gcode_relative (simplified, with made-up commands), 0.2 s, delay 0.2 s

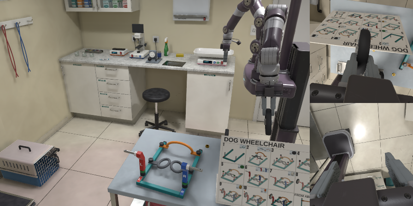R 278 -386 335, 0 0 -100, 0 -100 0, 94. L 80 620 413, -13 11 -99, 99 -6 -14, 20. Base. Camera 257 1590 898, 26 -86 -44, -96 -28 -2

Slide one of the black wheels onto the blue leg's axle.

T1 G91 G1 X0.3 Y0.3 Z0.0
T2 G91 G1 X35.4 Y26.5 Z-28.9 A1.9 B-1.4 C-0.8 S0.4
